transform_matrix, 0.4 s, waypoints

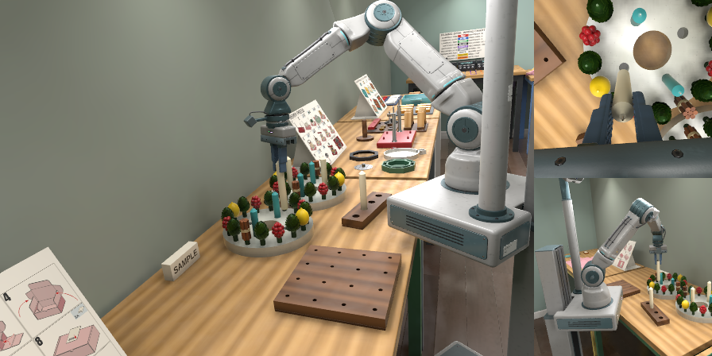R 404 394 225, -1 8 -100, 100 7 0, 19. Base. Camera -548 968 559, 83 -46 -31, -52 -85 -12
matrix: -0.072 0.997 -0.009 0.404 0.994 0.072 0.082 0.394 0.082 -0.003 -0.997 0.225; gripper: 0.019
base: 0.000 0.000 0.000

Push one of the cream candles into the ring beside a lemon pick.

matrix: -0.072 0.997 -0.010 0.405 0.994 0.073 0.083 0.393 0.083 -0.004 -0.997 0.185; gripper: 0.000
base: 0.000 0.000 -0.001
